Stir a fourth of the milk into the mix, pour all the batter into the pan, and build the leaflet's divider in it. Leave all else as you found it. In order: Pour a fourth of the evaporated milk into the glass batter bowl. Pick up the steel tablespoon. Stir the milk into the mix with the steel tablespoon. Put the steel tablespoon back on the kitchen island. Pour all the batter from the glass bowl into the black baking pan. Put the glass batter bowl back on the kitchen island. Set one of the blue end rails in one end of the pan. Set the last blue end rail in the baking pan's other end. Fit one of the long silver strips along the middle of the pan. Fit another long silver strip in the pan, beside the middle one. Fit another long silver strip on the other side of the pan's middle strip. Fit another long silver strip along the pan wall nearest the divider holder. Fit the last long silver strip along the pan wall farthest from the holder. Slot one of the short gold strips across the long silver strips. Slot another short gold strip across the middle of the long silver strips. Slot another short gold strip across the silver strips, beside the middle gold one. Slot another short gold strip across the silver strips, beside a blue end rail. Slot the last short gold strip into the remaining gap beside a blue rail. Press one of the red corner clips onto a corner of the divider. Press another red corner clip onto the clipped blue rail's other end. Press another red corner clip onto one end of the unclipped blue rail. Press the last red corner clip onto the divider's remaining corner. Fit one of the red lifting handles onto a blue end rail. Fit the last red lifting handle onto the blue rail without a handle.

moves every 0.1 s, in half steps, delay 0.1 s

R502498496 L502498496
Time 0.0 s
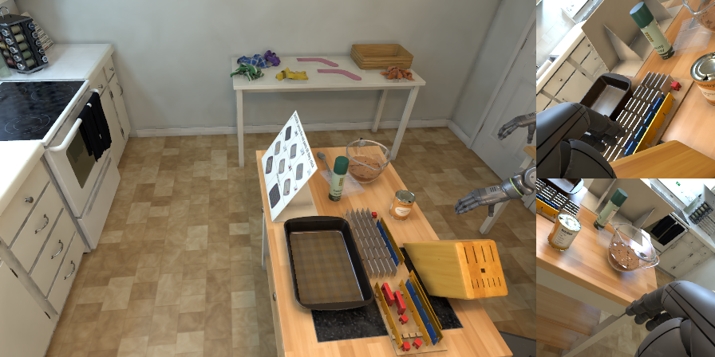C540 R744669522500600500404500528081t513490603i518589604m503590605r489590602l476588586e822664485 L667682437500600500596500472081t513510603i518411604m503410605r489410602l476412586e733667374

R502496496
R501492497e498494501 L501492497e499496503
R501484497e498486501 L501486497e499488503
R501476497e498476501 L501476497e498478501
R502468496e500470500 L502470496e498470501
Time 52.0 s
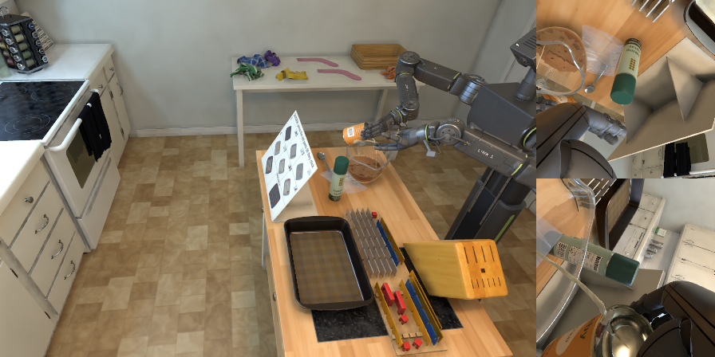C540 R609684555417544533463500407068t514502605i518584606m504581606r490579602l477579590e668640633 L595645479402501520488418445081t513511603i520411604m505410605r491466555l482467551e696637419

hold
hold
hold
hold
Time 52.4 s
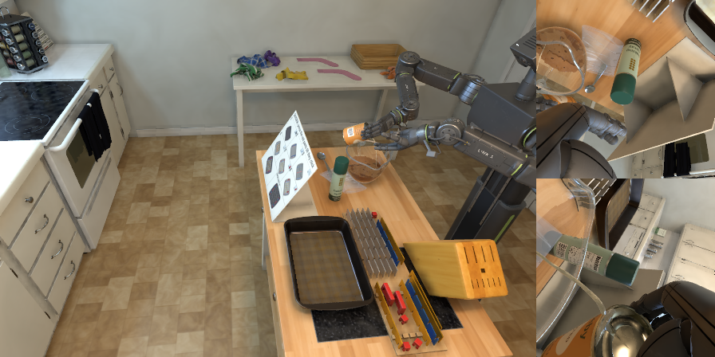C540 R609684555417544533463500407068t514502605i518584606m504581606r490579602l477579590e668640633 L595645479402501520488418445081t513511603i520411604m505410605r491466555l482467551e696636419

hold
hold
hold
hold
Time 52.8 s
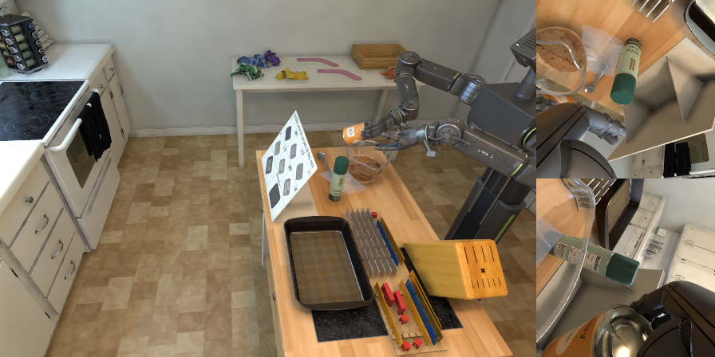C540 R609684555417544533463500407068t514502605i518584606m504581606r490579602l477579590e668640633 L595645479402501520488418445081t513511603i520411604m505410605r491466555l482467551e696637419

hold
hold
hold
hold
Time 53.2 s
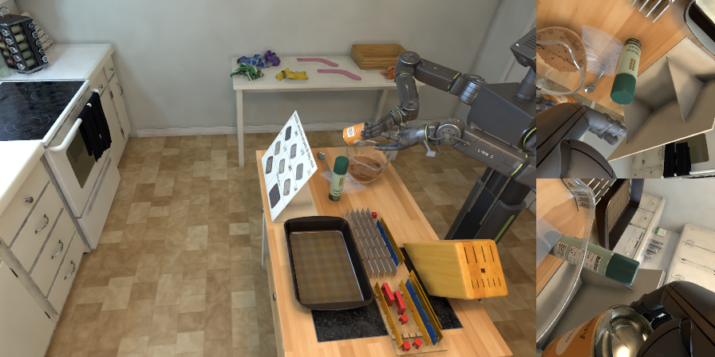C540 R609684555417544533463500407068t514502605i518584606m504581606r490579602l477579590e668640633 L595645479402501520488418445081t513511603i520411604m505410605r491466555l482467551e696636419

hold
hold
Rt499543492i500481503
hold
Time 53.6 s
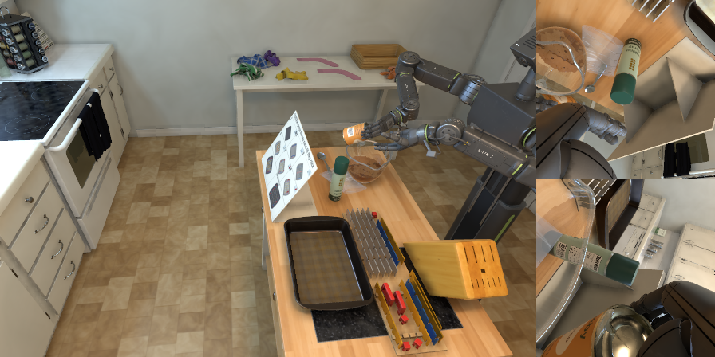C540 R609684555417544533463500407068t514502605i518584606m504581606r490579602l477579590e668640633 L595645479402501520488418445081t513511603i520411604m505410605r491466555l482467551e696636419

hold
hold
hold
hold
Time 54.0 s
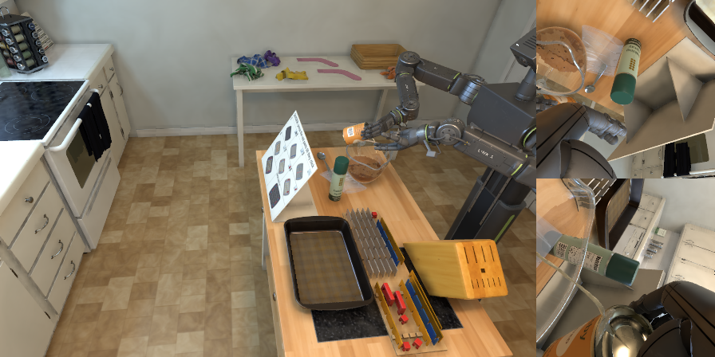C540 R609684555417544533463500407069t513502605i519586605m504581606r490579602l477579590e668640633 L595645479402501520488418445081t513511603i520411604m505410605r491466555l482467551e696637419

hold
hold
hold
hold
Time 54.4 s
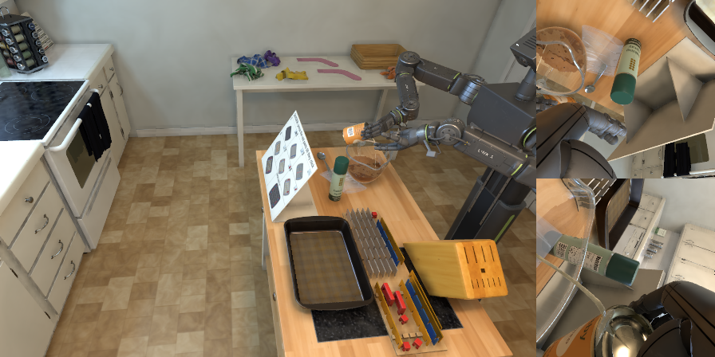C540 R609684555417544533463500407069t513502605i519586605m504581606r490579602l477579590e668640633 L595645479402501520488418445081t513511603i520411604m505410605r491466555l482467551e696636419

hold
hold
hold
hold
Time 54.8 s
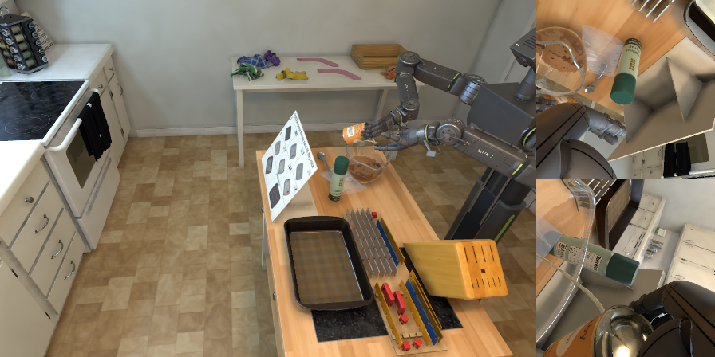C540 R609684555417544533463500407069t513502605i519586605m504581606r490579602l477579590e668640633 L595645479402501520488418445081t513511603i520411604m505410605r491466555l482467551e696637419

hold
hold
hold
Rt501543492
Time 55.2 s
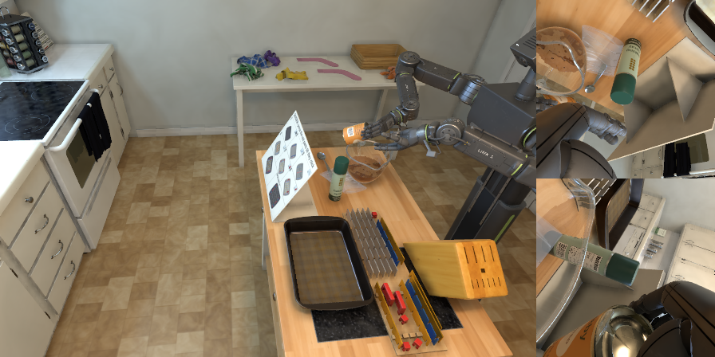C540 R609684555417544533463500407069t513502605i519586605m504581606r490579602l477579590e668640633 L595645479402501520488418445081t513511603i520411604m505410605r491466555l482467551e696637419

hold
hold
hold
hold
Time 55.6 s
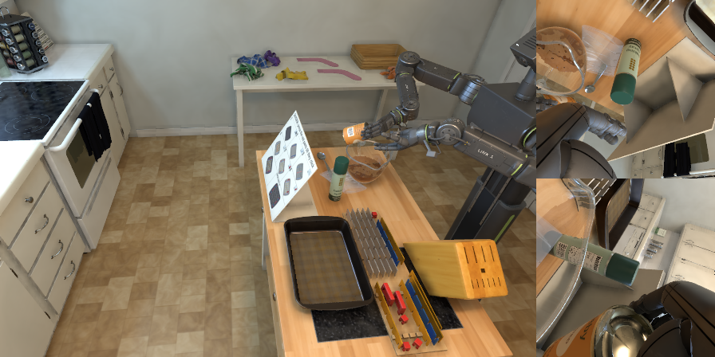C540 R609684555417544533463500407069t513502605i519586605m504581606r490579602l477579590e668640633 L595645479402501520488418445081t513511603i520411604m505410605r491466555l482467551e696636419

hold
hold
hold
hold
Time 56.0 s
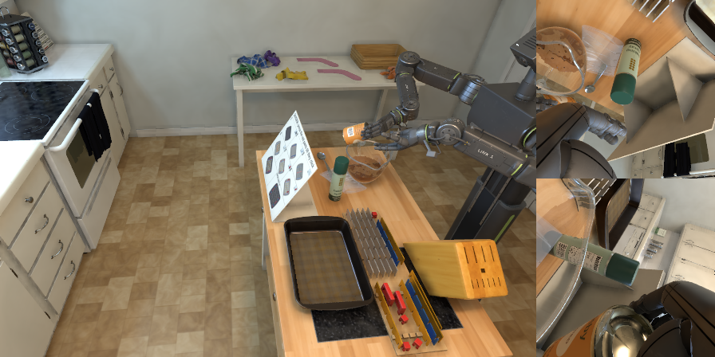C540 R609684555417544533463500407069t513502605i519586605m504581606r490579602l477579590e668640633 L595645479402501520488418445081t513511603i520411604m505410605r491466555l482467551e696637419

hold
Rt502543492i498479503
R502496500498500496500
R498494502493500484500
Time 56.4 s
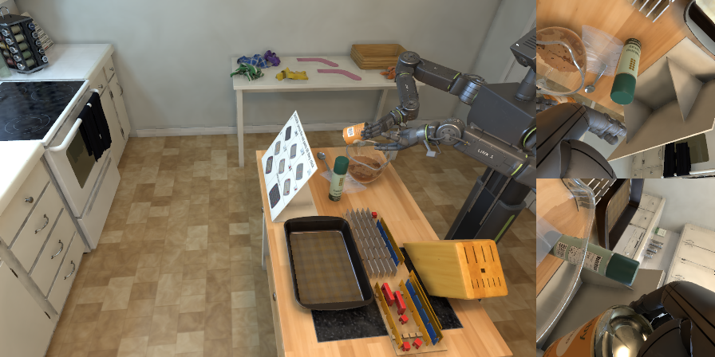C540 R609684555417544533463500407069t513502605i519586605m504581606r490579602l477579590e668640633 L595645479402501520488418445081t513511603i520411604m505410605r491466555l482467551e696636419

R496490504488500471500
R494488504484500463500
R496486502483500459500
R496486502483500459500
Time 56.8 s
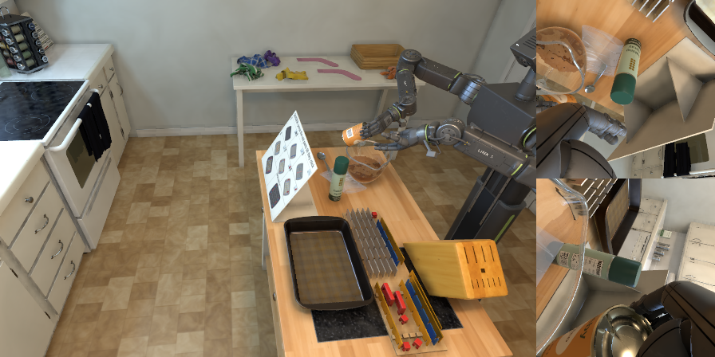C540 R608684556424557530463500407069t514502605i518585606m503581606r490579602l477579590e670638634 L595645479402501520488418445081t513511603i520411604m505410605r491466555l482467551e696636419

R496486502483500459500
R494486502483500459500
R494484502483500459500
R494482502483500459500e501474492
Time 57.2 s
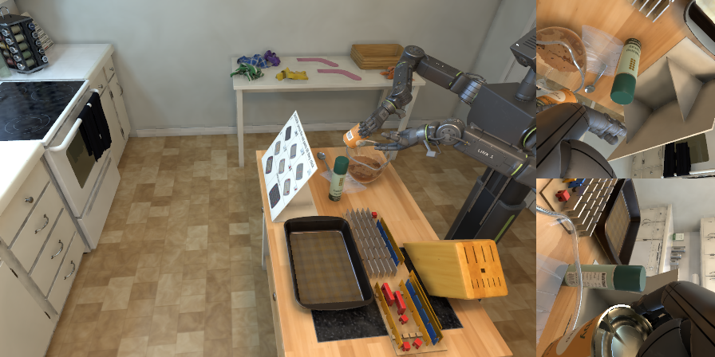C540 R608683556441577524463500407069t514502605i518585606m503580606r490579602l477579590e671634635 L595645479402501520488418445081t513511603i520411604m505410605r491466555l482467551e696637419

R496482502483500459500
R498480502483502457500
R500480498481502457500t499543492m501482498
R505480488481506459500
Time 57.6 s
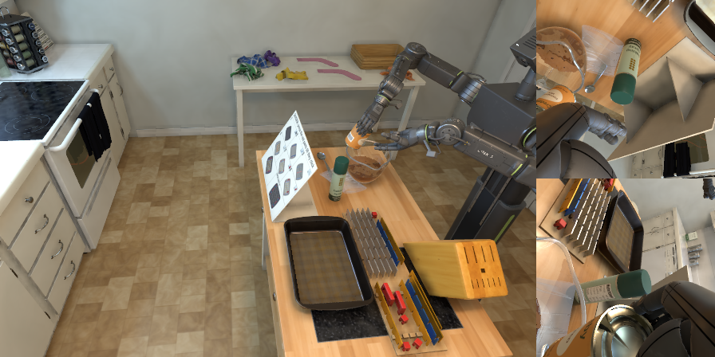C540 R607681556463591515463500407068t514502605i518585606m503580606r490579602l477579590e671630633 L595645479402501520488418445081t513511603i520411604m505410605r491466555l482467551e696637419

R516482467482512467500
R536488434487526477500e476474460
R552490405491536487500e472456442
R563492386494544494500e469446426
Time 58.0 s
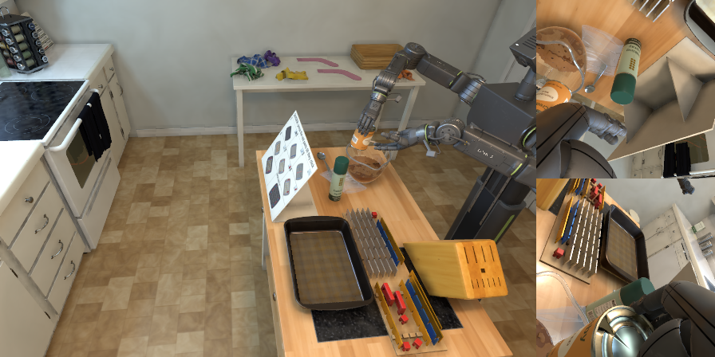C540 R609679551484598507456499410068t512502605i518585606m503581606r490579602l477579590e669629630 L595645479402501520488418445081t513511603i520411604m505410605r491466555l482467551e696636419

R566492382494546496500e466446412
R566494382494546498500e464452398
R563494384494546498500t503543492e465458388
R563494384494546496500e470462376
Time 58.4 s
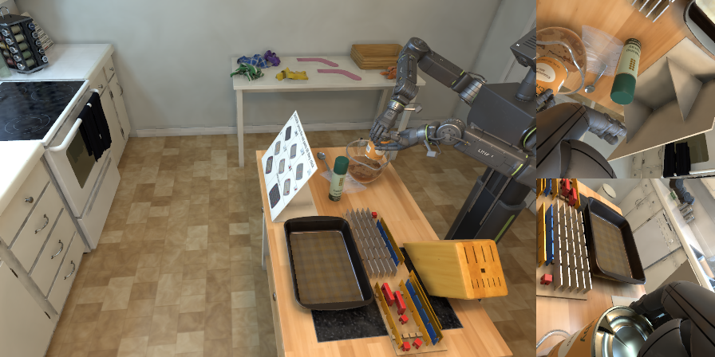C540 R620678531489599508434499425068t512502605i518585606m503581606r490579602l477579590e663620616 L595645479402501520488418444081t513511603i520411604m505410605r491466555l482467551e696636419

R563492384494546496500e476466366
R566492382494546496500e485470359
R565500384492546497500e493480355
R563514388492546497500e499494354
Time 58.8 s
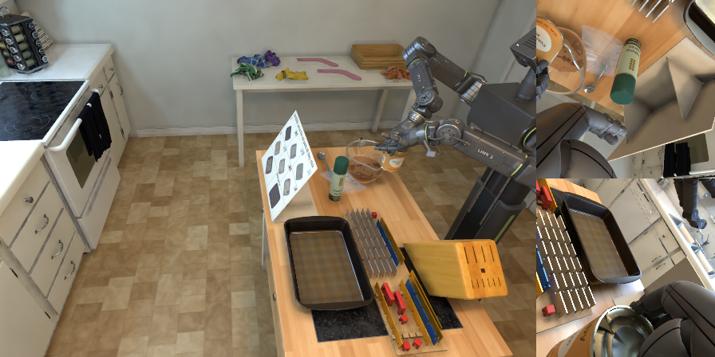C540 R631678511494600508416499446068t512502605i518585606m503581606r490579602l477579590e659613594 L595645479402501520488418445081t513511603i520411604m505410605r491466555l482467551e696636419

R556540401494540498500e501514364
R543574429496530498500e495536387
R527606458498518498500e487554417
R513624483e482566443
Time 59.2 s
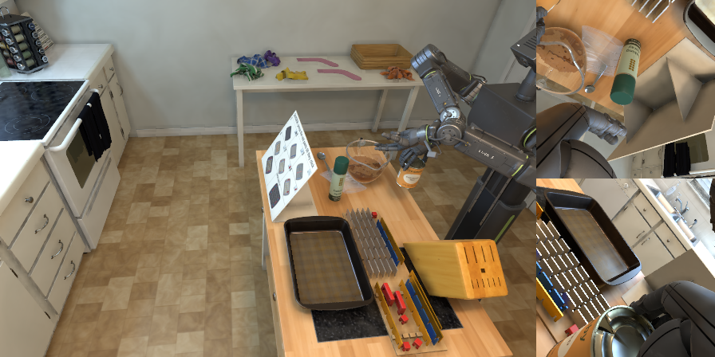C540 R640684493498600506405500468068t512502605i518585606m503581606r490579602l477579590e659614570 L595645478402501520488418444081t513511603i520411604m505410605r491466555l482467551e696637419

R506632496498502500500e476584462
R502634502e471606478
R502618504e473608490
R504576504e482576497
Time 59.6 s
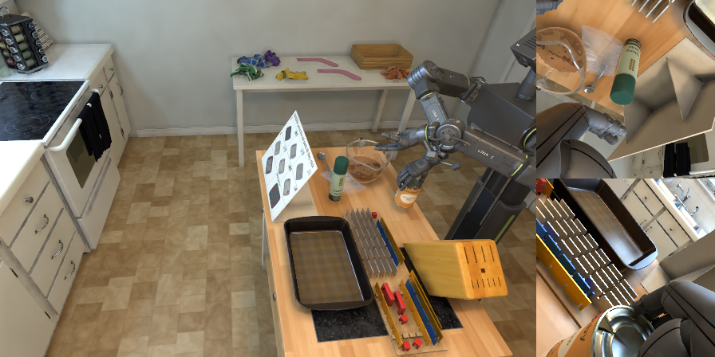C540 R641706490498600505404500471068t512502605i518585606m503581606r490579602l477579590e655627562 L595645479402501520488418444081t513511603i520411604m505410605r491466555l482467551e696637419

hold
R502508506t504543492
hold
hold
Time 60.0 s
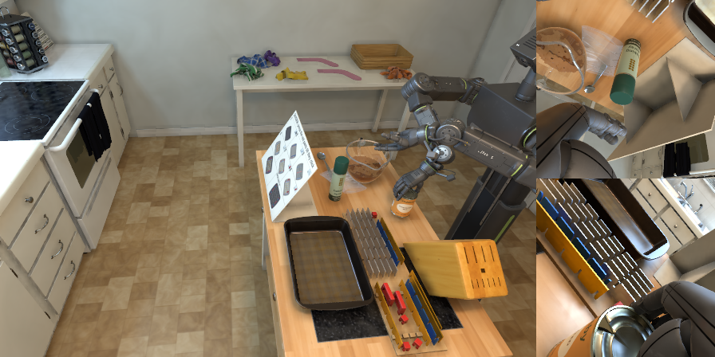C540 R642716490498600505404500471068t513502605i518585606m503581606r490579602l477579590e653636561 L595645478402501520488418444081t513511603i520411604m505410605r491466555l482467551e696636419

hold
hold
hold
R500496506
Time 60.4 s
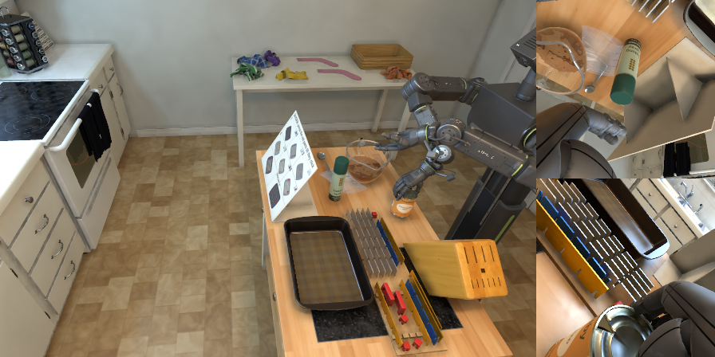C540 R641716490498600505404500471068t514502605i518585606m503581606r490579602l477579590e653637562 L595645479402501520488418444081t513511603i520411604m505410605r491466555l482467551e696636419

hold
Rt501543492i498480503
hold
hold
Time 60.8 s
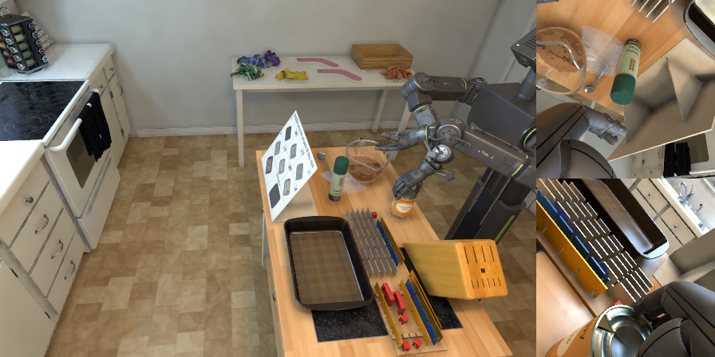C540 R641716491498600505404500471069t514502605i518585606m503580606r490579602l477579590e653636562 L595645479402501520488418444081t513511603i520411604m505410605r491466555l482467551e696636419

hold
hold
hold
R504504502
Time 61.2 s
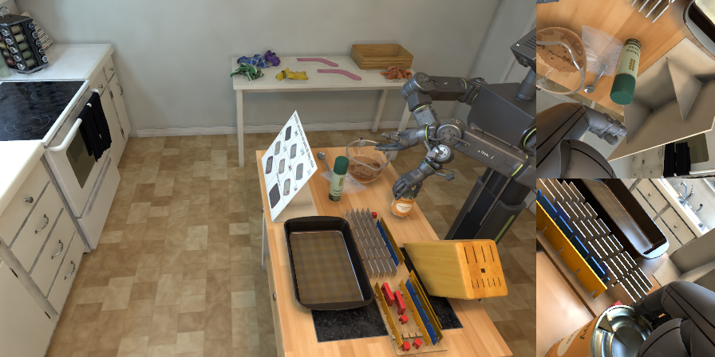C540 R641716491498600505404500471069t514502605i517586605m503580606r490579602l477579590e653636562 L595645478402501520488418444081t513511603i520411604m505410605r491466555l482467551e696636419

R504512502
R504518502t500543492
R504520502e496530500
R504520502e494538504
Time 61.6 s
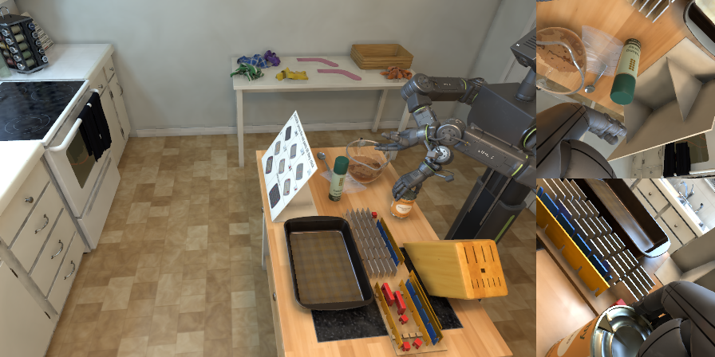C540 R641718491498600505404500471069t514502605i517586605m503580606r490579602l477579590e653638562 L595645479402501520488418444081t513511603i520411604m505410605r491466555l482467551e696636419

R504518502e496534502
R504512502500500500500e498522500
Re500512498
hold
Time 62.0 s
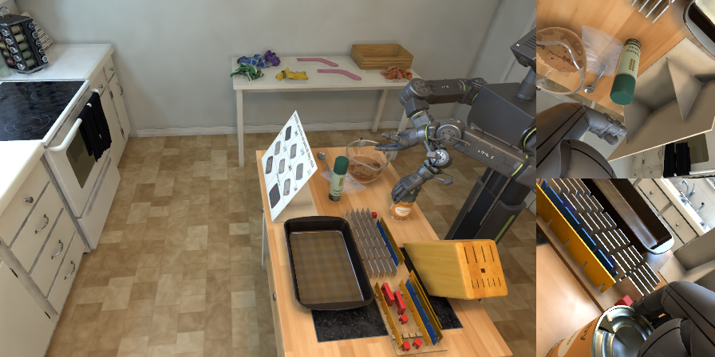C540 R642721491498600505404500471069t513502605i517586605m503581606r490579602l477579590e652643562 L595645479402501520488418444081t513511603i520411604m505410605r491466555l482467551e696637419

hold
hold
hold
hold
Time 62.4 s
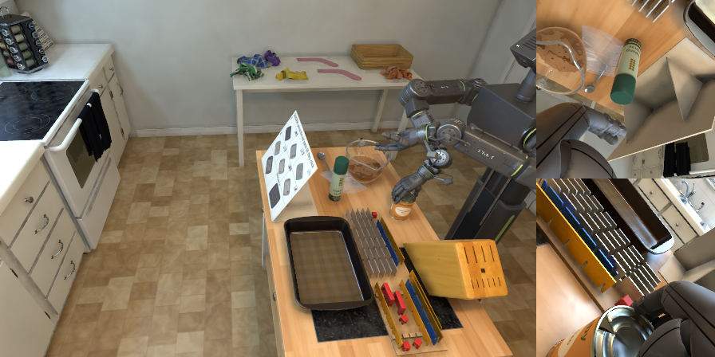C540 R642721491498600505404500471069t512502605i517586605m503581606r490579602l477579590e652643562 L595645479402501520488418444081t513511603i520411604m505410605r491466555l482467551e696637419

hold
R502504504t501535496i499483503m501485499
Rt500514500i500494501m501494500
Rt500499500i500501500m500501500
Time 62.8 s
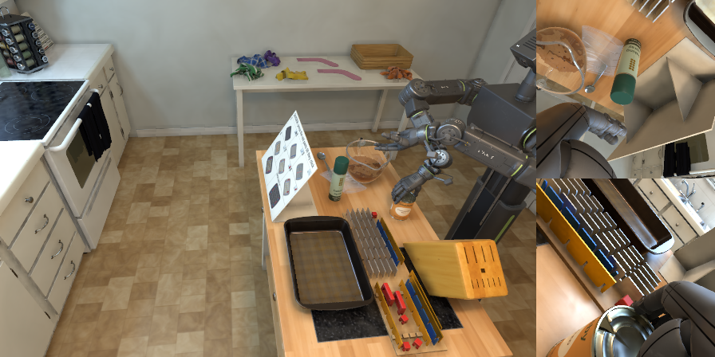C540 R642721491498600505404500471069t512502605i517586605m503581606r490579602l477579590e652643562 L595645479402501520488418444081t513511603i520411604m505410605r491466555l482467551e696637419

Rt500499500m500501500r500502500l500501500
Rt500498500i500502499m500501500r500503500l500502500
Rt500499500i500501499m500502500r500504500l500502499
Rt500495500i500504498m500505500r500506500l500505498
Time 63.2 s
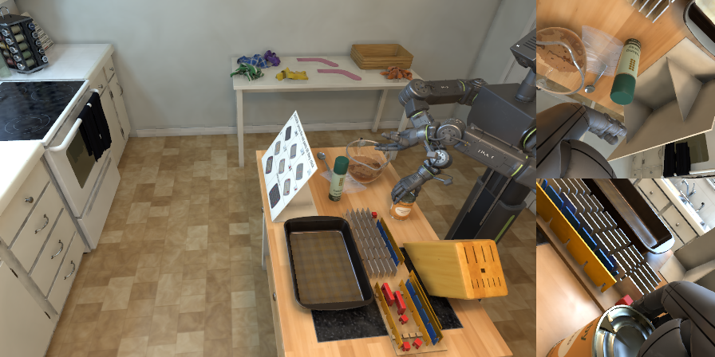C540 R641721491498600505404500471075t512498604i518589604m503582606r490580602l477581589e652643562 L595645478402501520488418444081t513511603i520411604m505410605r491466555l482467551e696637419

Rt500486496i500509494m500511497r500512498l501506496
Rt500483494i500515490m500511497r500513497l500513492
Rt500488495i500513490m500508497l500510494
Rt500496498i500505497
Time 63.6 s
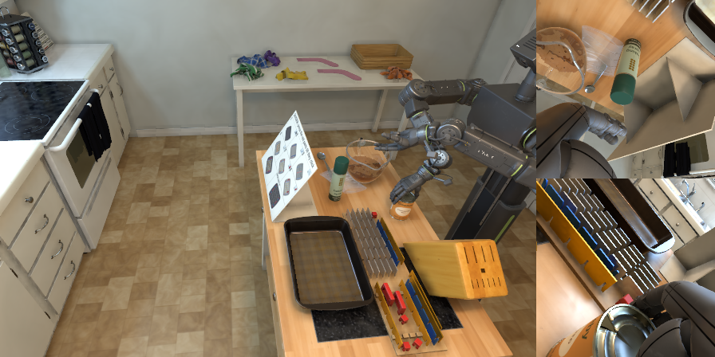C540 R642722491498600505404500471081t513487602i518596600m503592604r490592601l478585587e652644562 L595645479402501520488418444081t513511603i520411604m505410605r491466555l482467551e696637419

R502498502t500501500i500497503l499502498
Ri500493505l499502498
Ri500493504
hold
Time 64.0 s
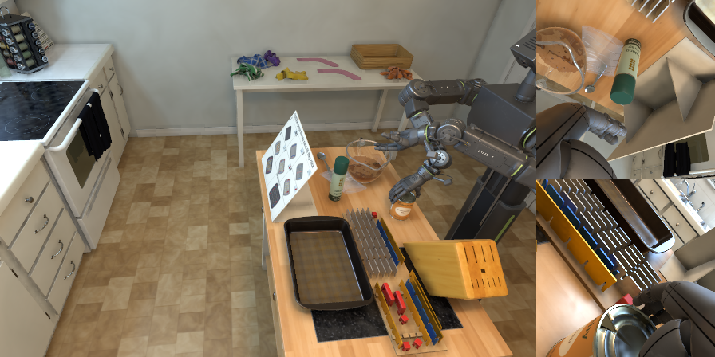C540 R642722491498600505404500471081t512483600i518599598m503595602r490596599l477592583e652643562 L595645479402501520488418444081t513511603i520411604m505410605r491466555l482467551e696637419

Rl500501500
hold
hold
hold
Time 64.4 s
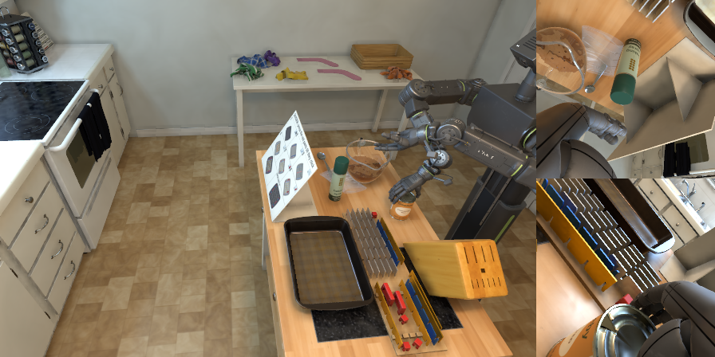C540 R642722491498600505404500471081t512483600i518595600m503595602r490596599l476594581e652643562 L595645479402501520488418444081t513511603i520411604m505410605r491466555l482467551e696637419

hold
hold
hold
hold
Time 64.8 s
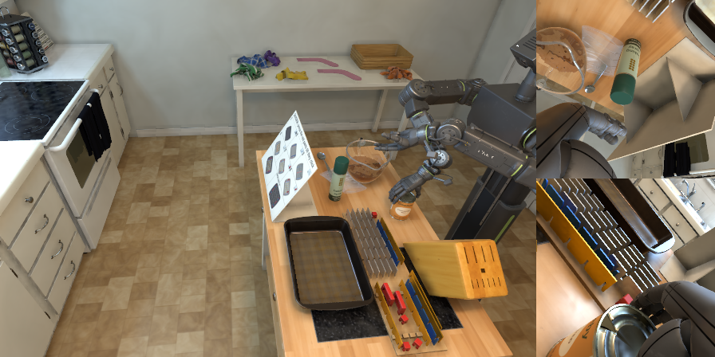C540 R642722491498600505404500471081t512483600i518595600m503595602r490596599l476594582e652643562 L595645479402501520488418444081t513511603i520411604m505410605r491466555l482467551e696637419

hold
hold
hold
hold
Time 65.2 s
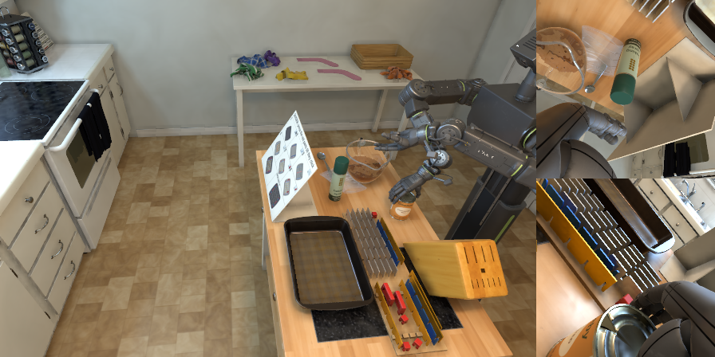C540 R642722491498600505404500471081t512483600i518595600m503595602r490596599l476594582e652643562 L595645479402501520488418444081t513511603i520411604m505410605r491466555l482467551e696637419

hold
hold
hold
hold
